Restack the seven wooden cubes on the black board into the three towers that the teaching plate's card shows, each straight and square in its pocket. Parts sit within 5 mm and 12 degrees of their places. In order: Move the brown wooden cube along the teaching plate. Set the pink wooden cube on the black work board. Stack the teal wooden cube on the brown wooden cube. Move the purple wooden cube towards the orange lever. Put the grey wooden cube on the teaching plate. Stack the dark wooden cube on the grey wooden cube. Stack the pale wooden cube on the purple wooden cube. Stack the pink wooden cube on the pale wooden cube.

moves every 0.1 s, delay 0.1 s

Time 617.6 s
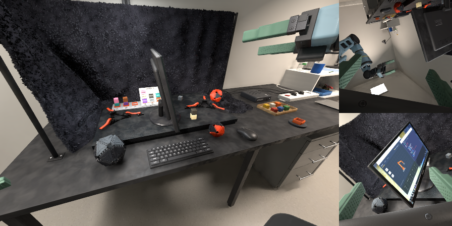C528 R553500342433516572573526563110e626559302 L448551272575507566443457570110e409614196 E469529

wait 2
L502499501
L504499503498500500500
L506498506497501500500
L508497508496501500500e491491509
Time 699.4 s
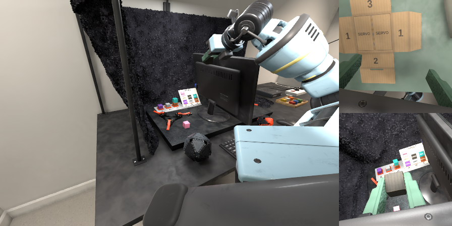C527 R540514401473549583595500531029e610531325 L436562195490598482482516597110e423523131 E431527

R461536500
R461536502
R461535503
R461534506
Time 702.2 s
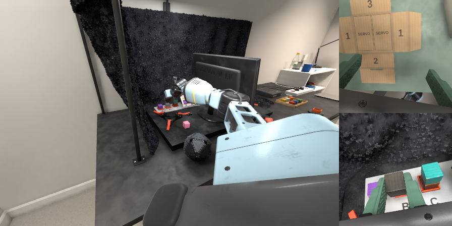C527 R498581466466560572590500543029e561549363 L436562195490598482482516597110e423523131 E431527

R499503511500500499500
R499504509
R499506506
R500507503
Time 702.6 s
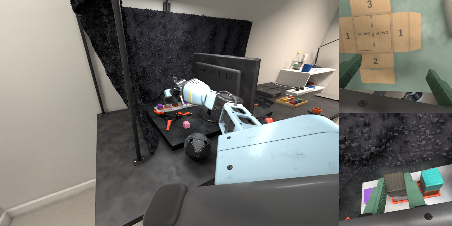C527 R498583470466561572590500543029e555552364 L436562195490598482482516597110e423523131 E431527

R500508500
R501508500
R500507500
R500506500
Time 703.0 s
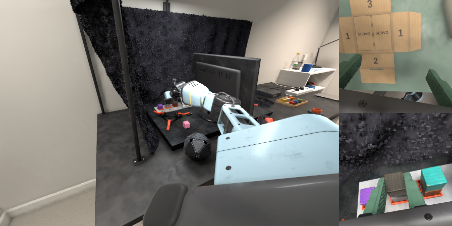C527 R498586471466560572590499543029e555553364 L436562195490598482482516597110e423523131 E431527

R500504500
hold
hold
hold
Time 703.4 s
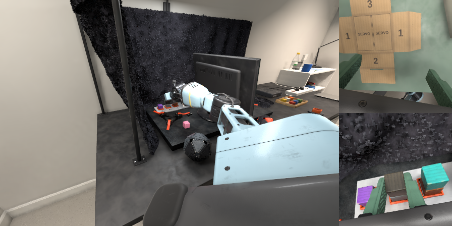C527 R498588471466560572590500543029e554553364 L436562195490598482482516597110e423523131 E431527

R500500500500500500523
hold
hold
hold
hold
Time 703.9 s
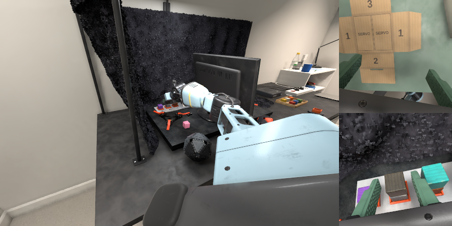C527 R498588471466560572590500543052e554553364 L436562195490598482482516597110e423523131 E431527

hold
R501492498
R501485494
R498480486501502501500
R495479477502505501506
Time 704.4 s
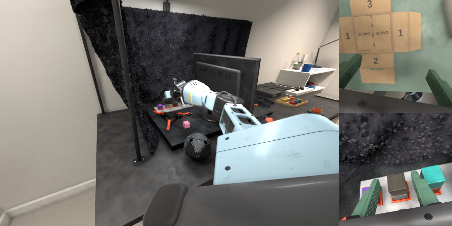C527 R498583469466560572591500542052e556552364 L436562195490598482482516597110e423523131 E431527

R492478467503507501500
R489479459503508501500
R488480454503509501500
R489481452504509502500e514492496
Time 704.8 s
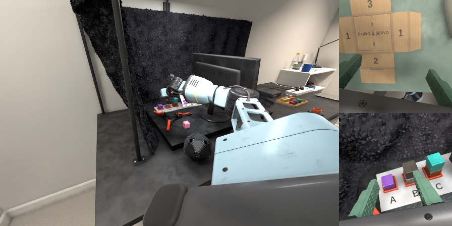C527 R494574453474556579595499532058e567545361 L436562195490598482482516597110e423523131 E431527

R492481452504509502500
R495480451504508501500
R501481451503506500500
R507481452503504501500
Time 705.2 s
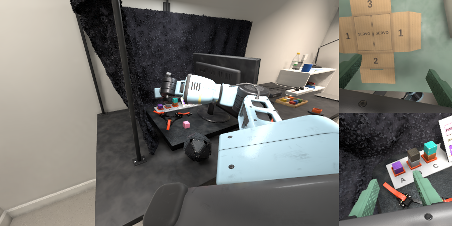C527 R491565432483550585598500520058e573541359 L436562195490598482482516597110e423523131 E431527

R518479456
R527477462501499500500e532484480
R534473471500497500500e538483473
R538470480499496500500e540483468
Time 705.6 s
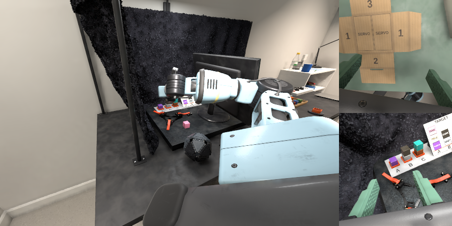C527 R500555413483547587598500519058e583535353 L436562195490598482482516597110e423523131 E431527

R539467487499495499500e537486466
R539464493499496499500
R537461498499497500500
R535460501499497500500
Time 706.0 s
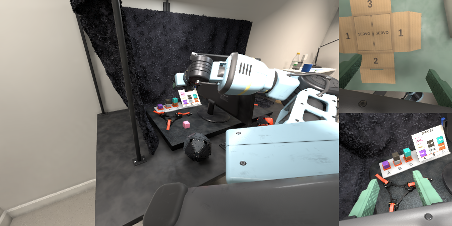C527 R518540408478548585597500525058e600529338 L436562195490598482482516597110e423523131 E431527

R535459503
R534458505499499500500
R534459507499499500500e507498490
R534459508
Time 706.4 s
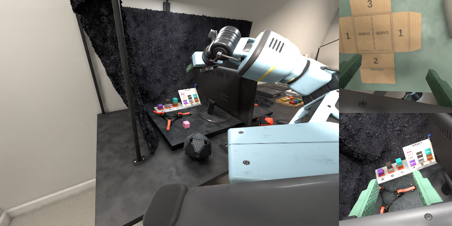C527 R533522410476549584596500528058e607526329 L436562195490598482482516597110e423523131 E431527

R536460509499499500500
R537462510
R539465512
R541468514499500499500
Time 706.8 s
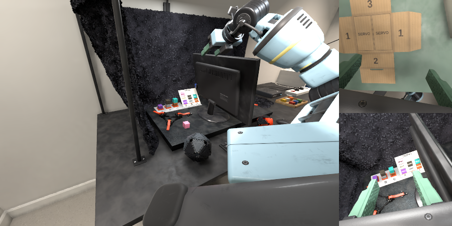C527 R549505414475550583596500529058e608524326 L435562195490598482482516597110e423523131 E431527

R544474516
R546482517499500499500
R547495519498499499500
R547508520e499509506
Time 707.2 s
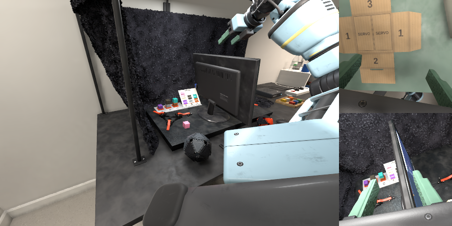C527 R569495421474552581595500530058e606521326 L435562195490598482482516597110e423523131 E431527

R543522519499500500500e502517506
R539532517498499499500
R534539516
R530543515499499499500
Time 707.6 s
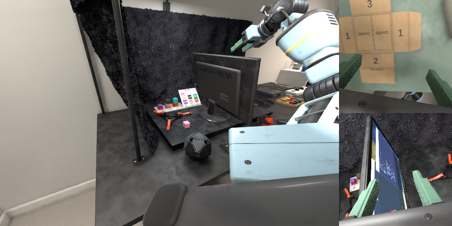C527 R587506429473555579595500532058e607526328 L436562195490598482482516597110e423523131 E431527

R527545513498499499500
R525546512
R524547511498500500500
R523548511498499500500e501525502
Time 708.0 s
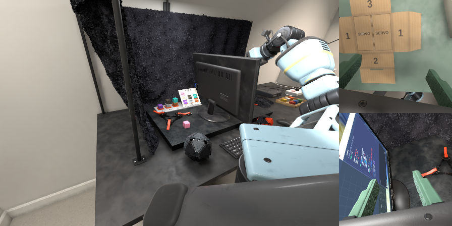C527 R599526435472556578594500533058e609537329 L436562195490598482482516597110e423523131 E431527

R521549510e500527504
R519550510499499499500
R518550509498499499500
R517550509
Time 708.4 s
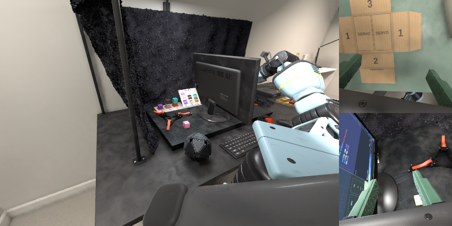C527 R608548440471558576594500535058e609548329 L436562195490598482482516597110e423523131 E431527

R516551509499499499500
R516551508499499499500
R514549507499499500500
R511547506499499500500e490518508
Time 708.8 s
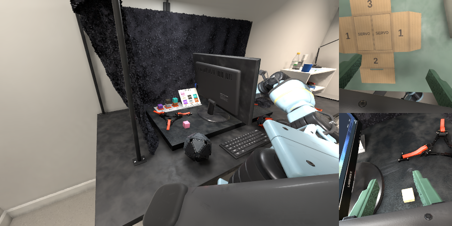C527 R615571444470559575593500537058e608556331 L436562195490598482482516597110e423523131 E431527

R508540504e490518507
R505530502499500499500
R502516501
hold
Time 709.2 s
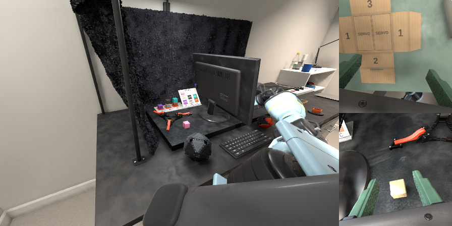C527 R618587445470560574593500537058e604563334 L435562195490598482482516597110e423523131 E431527

hold
hold
R499506500
R498512501500501500500
R498515502
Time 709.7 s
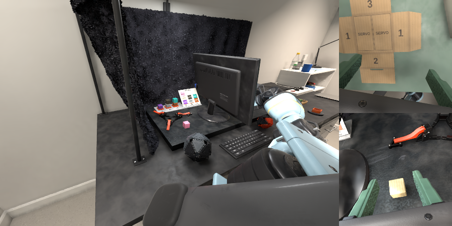C527 R618588445470560574593500537058e604564334 L436562195490598482482516597110e423523131 E431527

R498515502500501500500
R498514502
R499511501
R499508501e500500499
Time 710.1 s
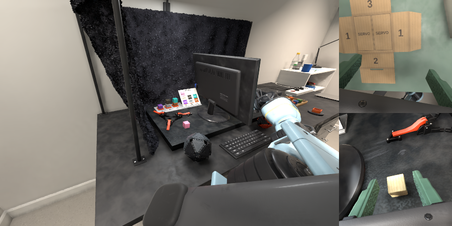C527 R617594446471560574593500536058e603567334 L436562195490598482482516597110e423523131 E431527

R500506501e501497499
hold
hold
hold
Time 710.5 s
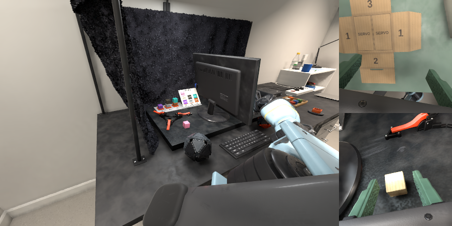C527 R616597447471560574593500536058e603567335 L436562195490598482482516597110e423523131 E431527

R500500500500500500464
hold
hold
hold
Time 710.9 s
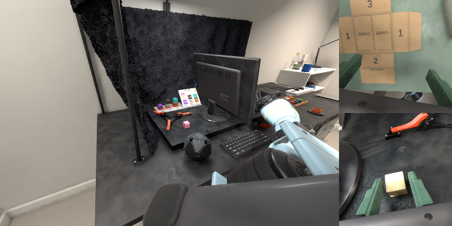C527 R616597447471560574593500536036e603567334 L436562195490598482482516597110e423523131 E431527

hold
hold
R500500500500500500492
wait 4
R499492499
R498484499
R497476497501500500500
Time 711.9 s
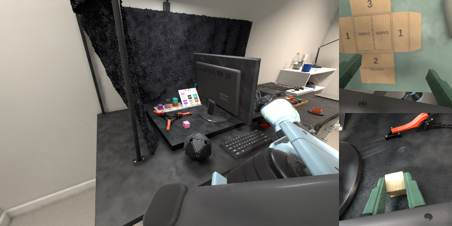C527 R616595446471560574593500536029e603566334 L436562195490598482482516597110e423523131 E431527

R494468495
R491460493501501501500
R488454492501501501500e511486489
R486451491502500501500e510485489
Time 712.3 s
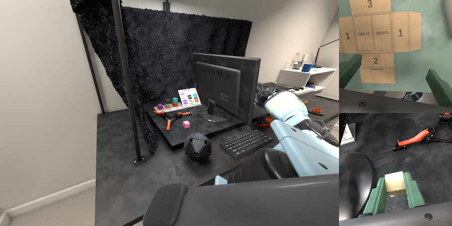C527 R614582444472559575594500535029e608561330 L436562195490598482482516597110e423523131 E431527

R485449490502500501500e509481491
R486449490e506480493
R485450490501501501500e504481497
R484450491502501501500
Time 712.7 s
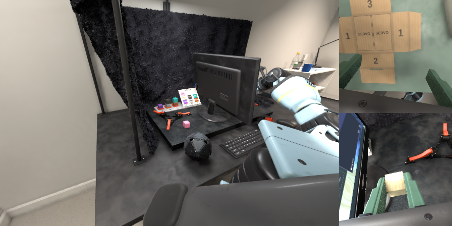C527 R608559440472558577594500534029e611553326 L436562195490598482482516597110e423523131 E431527

R484450490
R483450489502500500500
R482451489502501500500
R481451489502501501500
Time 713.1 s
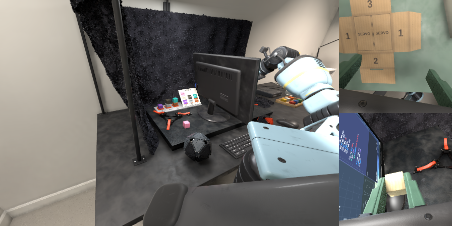C527 R601537435472556578594500533029e613543325 L436562195490598482482516597110e423523131 E431527

R479452489e496477501
R478453488502500501500e495478503
R476454488502501501500e494477501
R473456486e493476501
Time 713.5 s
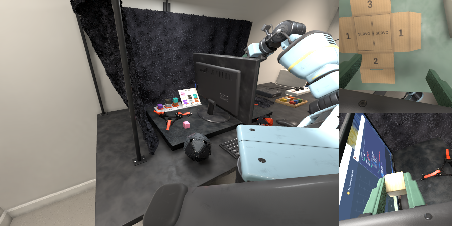C527 R591516430473553580595500532029e611533325 L436562195490598482482516597110e423523131 E431527

R469459485502501500500e494476499
R464466484e495479496
R460474482502500501500
R455489482502500501500
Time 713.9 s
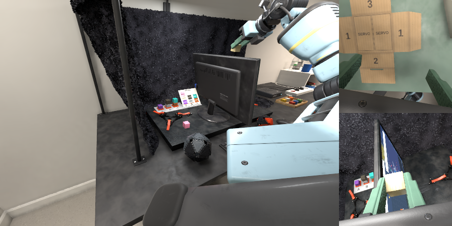C527 R578498423474552582595500531029e608522324 L435562195490598482482516597110e423523131 E431527

R453504483502500501500
R455518485
R458527487
R460533489500500500500
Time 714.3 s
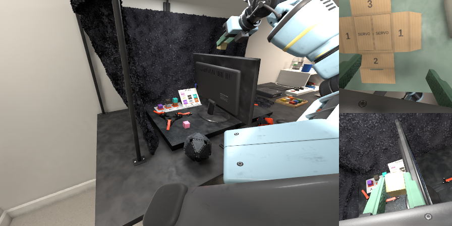C527 R558498416474549583595500530029e609520322 L436562195490598482482516597110e423523131 E431527

R462537490
R464539491
R465540492500500501500
R466541493e496508511
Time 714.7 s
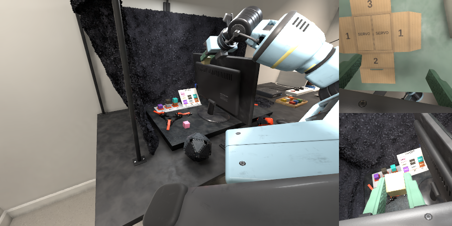C527 R541514411474549583596500530029e609522322 L436562195490598482482516597110e423523131 E431527

R467541494500501500500
R467541495
R467542495500501500500
R466541497500502500500
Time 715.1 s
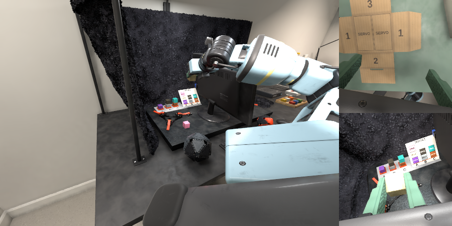C527 R526532408475548584596500528029e606524328 L436562195490598482482516597110e423523131 E431527

R465540499500502500500
R463538502501503500500
R463536505501503500500
R463533512500503500500
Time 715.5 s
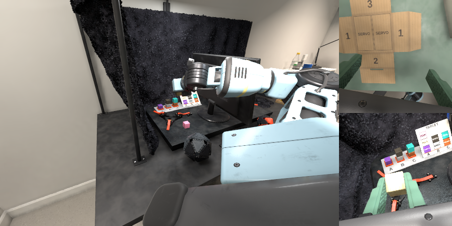C527 R510550408478548585597500525029e597527341 L436562195490598482482516597110e423523131 E431527

R464530521
R468526531
R474523539498499499500
R481520545497496499500
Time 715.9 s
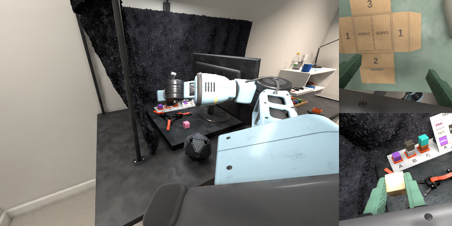C527 R495563417480548586597500522029e581535354 L436562195490598482482516597110e423523131 E431527

R487519547496494499500
R491518548496493499500
R493517549496492499500
R494516548496491499500
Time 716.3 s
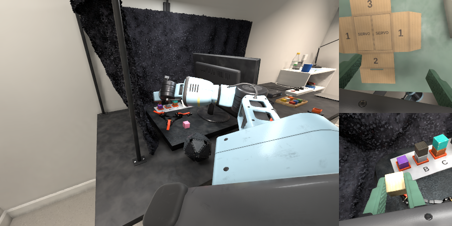C527 R487573437476554581596500529029e571542360 L436562195490598482482516597110e423523131 E431527

R496514545496492499500
R498511538497493499500
R499508529498494499500
R501503516
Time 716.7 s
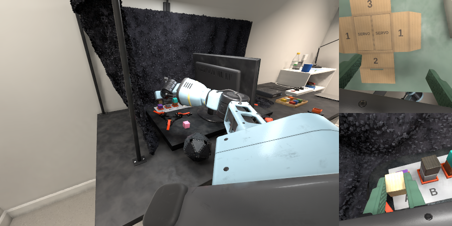C527 R485580456468560573591500540029e559550363 L436562195490598482482516597110e423523131 E431527

hold
hold
hold
hold
